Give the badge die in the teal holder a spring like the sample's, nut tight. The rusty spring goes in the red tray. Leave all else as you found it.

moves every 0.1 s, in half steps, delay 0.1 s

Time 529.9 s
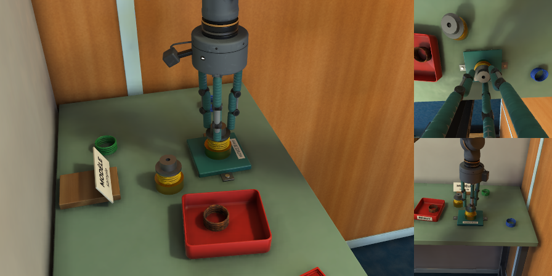C536 R506624430500600500409500542040e546510416

R500500500498390500500
R500500500498390500500
R500500500498390500500
R500500500500390500500
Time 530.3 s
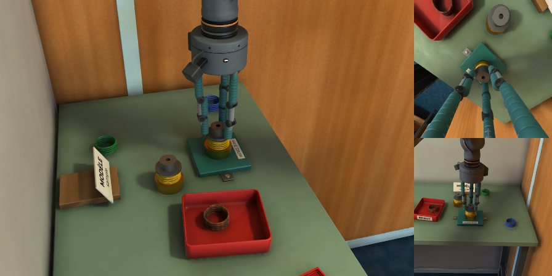C536 R506624430500600500408500462040e546510417

R500500500500390500500
R500500500498390500500
R500500502498390500500
R500500502500390500500
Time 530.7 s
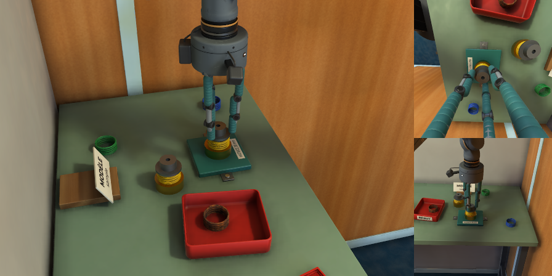C536 R506624430500600500466500406040e547510419

R500500500500390500500
R500500498500388500500
R500500500498388500500
R500500502498390500500
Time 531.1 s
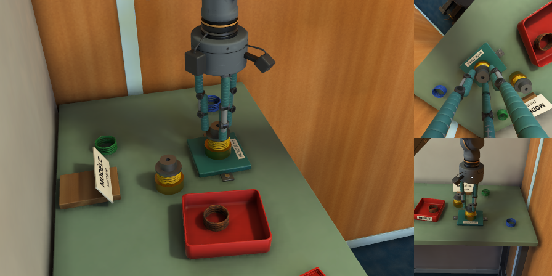C536 R506624430500600501547500412040e548510420

R500500500500392500500
R500500498500390500500
R500500500500388500500
R500500502500390500500
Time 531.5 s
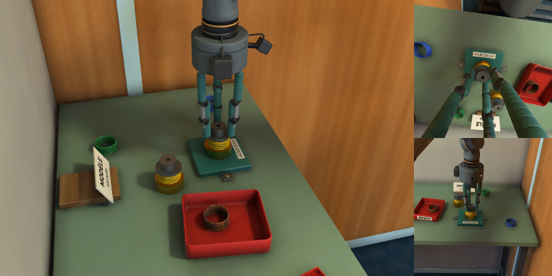C536 R506624430500600500596500474040e548511421

R500500502500390500500
R500500500500390500500
R500500498500394500500
R500500500500414500500
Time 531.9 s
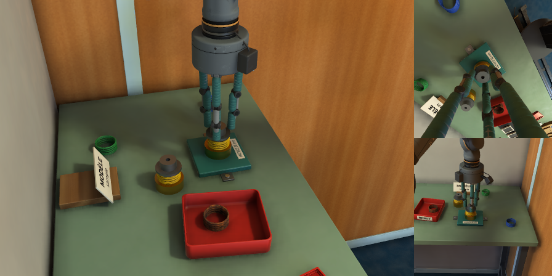C536 R506624430500600501585500553040e549511421

R500500500498440500500
R500500500498470500500
R500500500500490500500
hold
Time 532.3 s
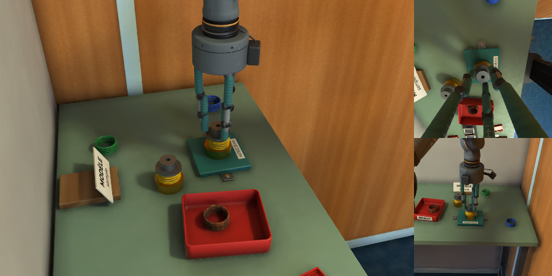C536 R506624430499600500559500581040e550511422

hold
R500500500500516500481
R500500500500536500500e502504502
R500500500500558500500
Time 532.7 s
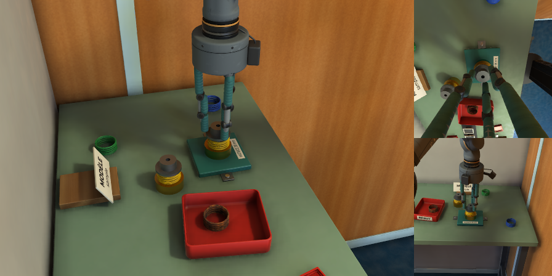C536 R506624430500600500565500576037e550511422

R500500500500578500500
R502500498500596498500
R502500498500606498500
R502500498500610500500
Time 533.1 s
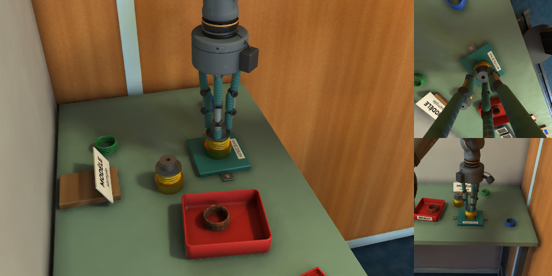C536 R506624430500600500597500524030e549511421

R502500498500610500500
R502500498500610500500
R500500498500610500500
R500500498500610500500
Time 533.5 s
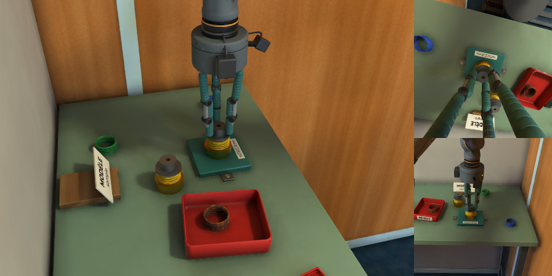C536 R506624430500600500584500446030e548511420

R500500498500612500500
R500500498500612500500
R500500498500610500500
R500500498500610500500
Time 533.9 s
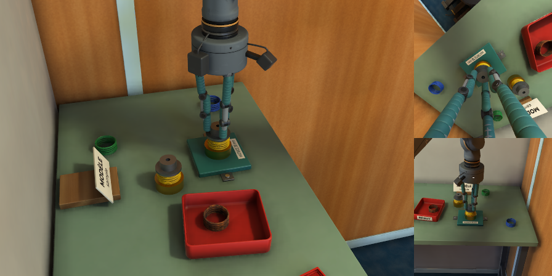C536 R506624430500600500517500401030e547510419

R500500498500612500500
R500500498500612500500
R500500498500610498500
R500500498500608498500
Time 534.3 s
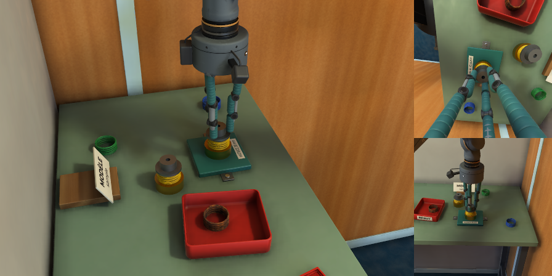C536 R506624430500600500439500421030e547510418

R500500498500610500500
R500500498500612500500
R500500500500610500500
R500500500500610500500e500500498
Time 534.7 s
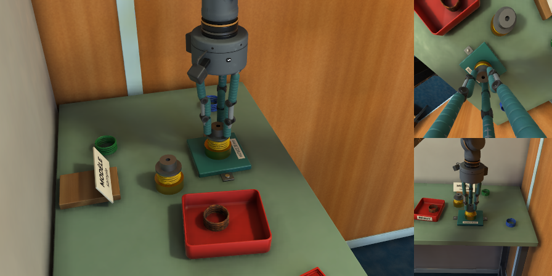C536 R506624430500600499400500492029e546510416

R500500500500610500500
R500500500500610500500
R500500500500612500500
R500500498500612498500
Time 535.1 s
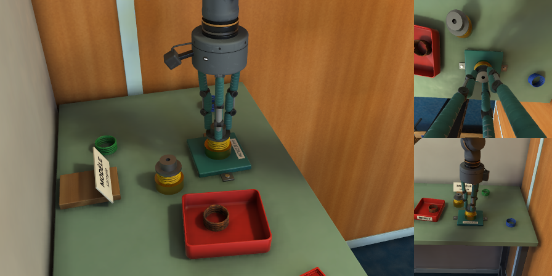C536 R506624430499600499426500568029e547511415

R502500498500610498500
R502500498500610498500
R502500498502606498500
R502500498500586498500
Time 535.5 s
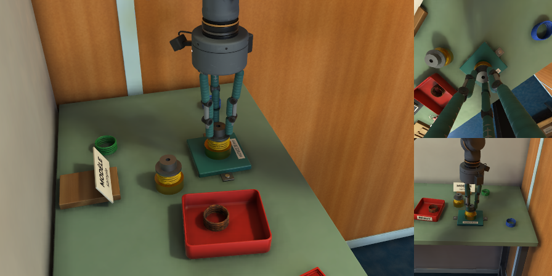C536 R506625430499600500500500600030e547511413

R502500498500558498500
R502500498500532500500
hold
hold
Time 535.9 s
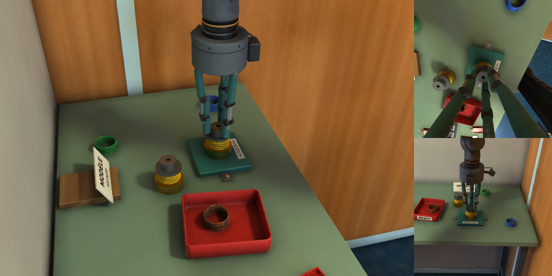C536 R506625430499600500537500593030e547512412

R502500498500484500510
R502500498500464500500
R502500498500440500500
R500500500500420500500
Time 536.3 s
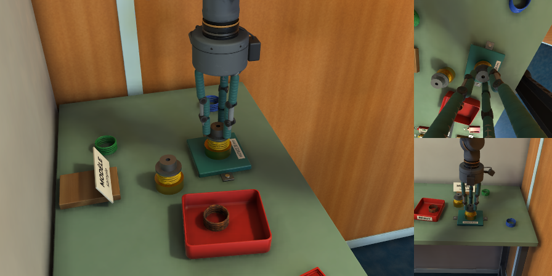C536 R506625430499600500520500598039e547512412

R498500502500404500500
R498500502500394500500
R500500502500392500500
R500500500500392500500
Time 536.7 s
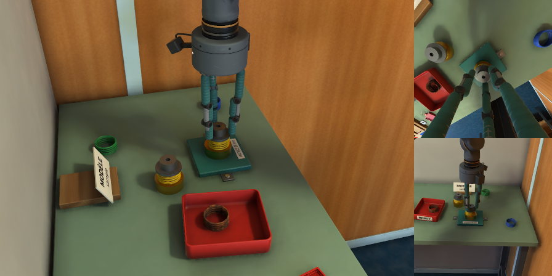C536 R506625430500600500449500586040e546511414

R500500500498390500500
R500500500498390500500
R500500500500390500500e501496516
R500500500500390500500
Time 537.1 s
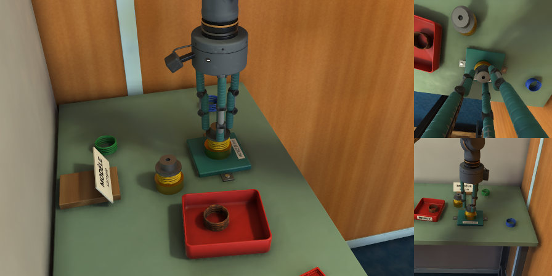C536 R506625430500600500402500522040e546510416

R502500502498390500500
R500500500498390500500
R500500498498390500500
R500500500500390500500
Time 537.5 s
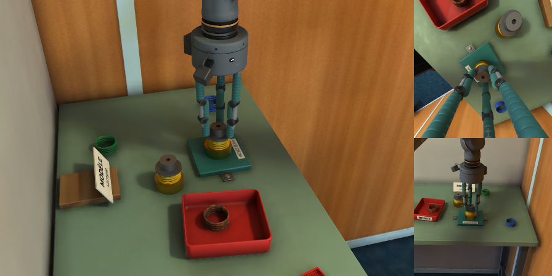C536 R506625430500600500418500443040e547510418

R500500502500390500500
R500500500498390500500
R500500500498392500500
R500500500500392500500
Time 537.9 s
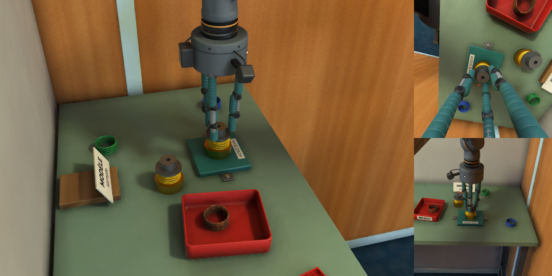C536 R506625430500600500486500401040e547510419

R500500500500390500500
R500500500500388500500
R500500500500390500500
R500500500500390500500
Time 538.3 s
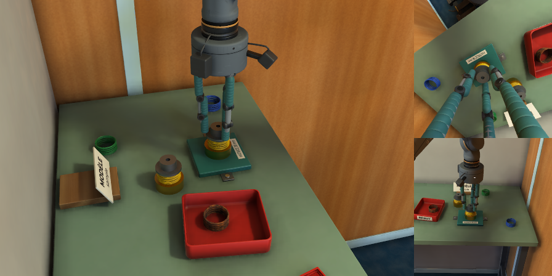C536 R506625430500600501564500423040e548511420

R500500500498390500500
R500500500498392500500
R500500500500390500500
R500500500500390500500
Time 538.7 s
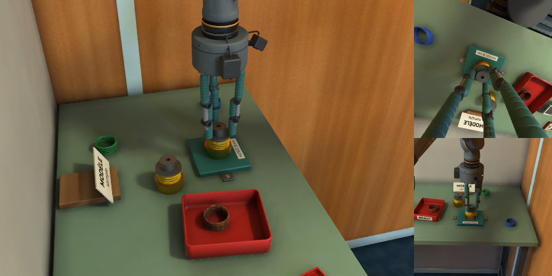C536 R506625430500600500600500494040e549511421

R500500500500390500500
R500500500500394500500
R500500500500416500500
R500500500500442500500
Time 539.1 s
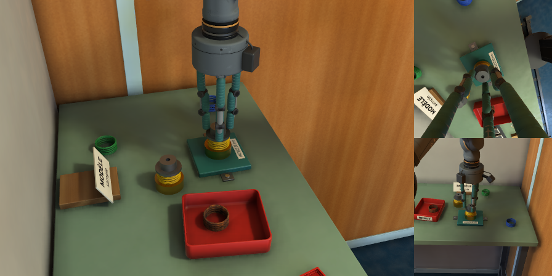C536 R506625430500600500574500567040e550512422

R500500500500468500500
hold
hold
R500500500500516500481
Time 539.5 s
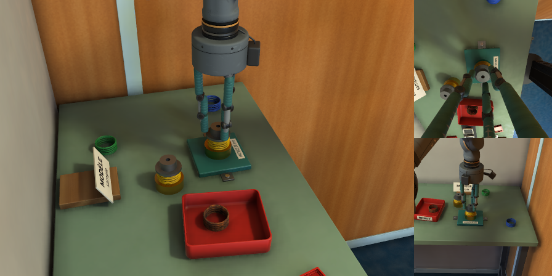C536 R506625430500600500559500580040e550512422

R500500500500536500500
R500500500500558500500
R500500500500578500500
R500500500500596500500
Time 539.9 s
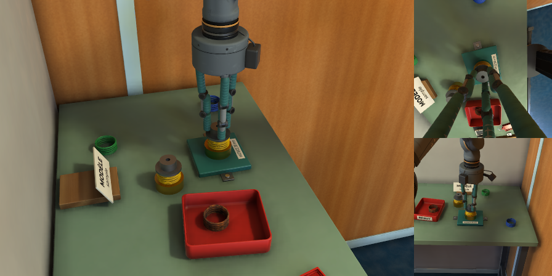C536 R506625430500600500582500557030e549511422

R500500500500606500500
R500500500500608500500
R502500500500610500500
R502500500500610500500
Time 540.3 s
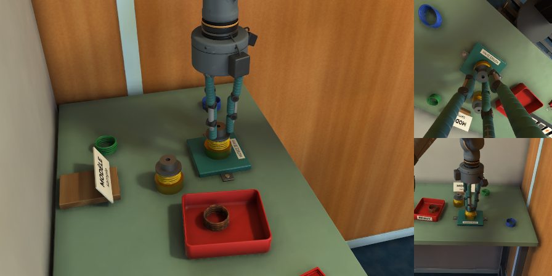C536 R506625430500600500599500483030e548511421

R502500500500612498500
R502500500500612498500
R502500500500610498500
R502500500500608500500
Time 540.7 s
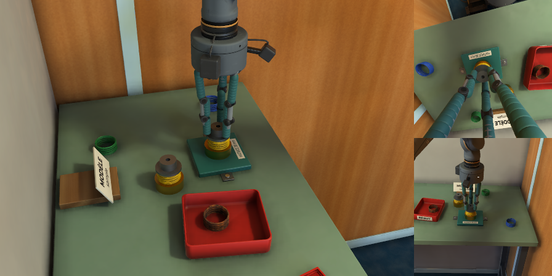C536 R505625430500600500554500416029e547511420

R502500498500610498500
R502500498500610498500
R502500498500610498500
R502500498500610500500e500500500
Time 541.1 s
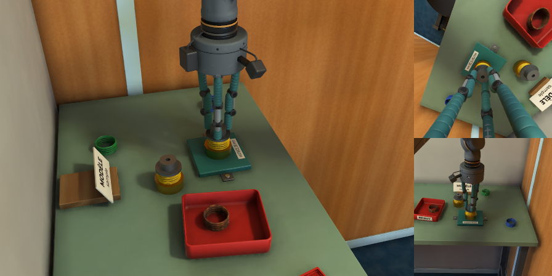C536 R505625430500600500475500403029e547510418

R502500498500610498500
R502500498500610498500
R502500498500610500500
R502500496500610500500
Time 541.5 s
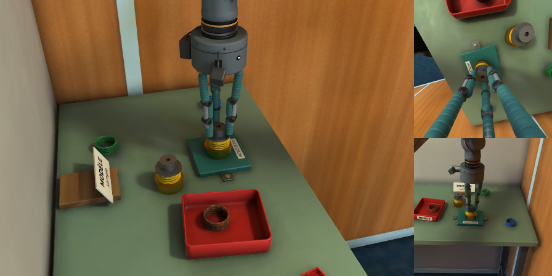C536 R506625430500600500412500453029e547510418

R500500496500612500500
R500500496500610498500
R500500496500608498500
R500500496500608500500
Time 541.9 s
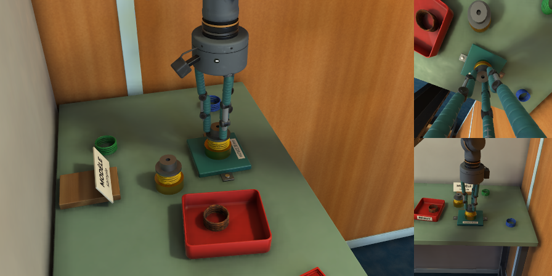C536 R506625430500600500406500533029e546511416

R500500496500610500500
R500500498500610500500
R500500498500610500500
R498500498500610498500
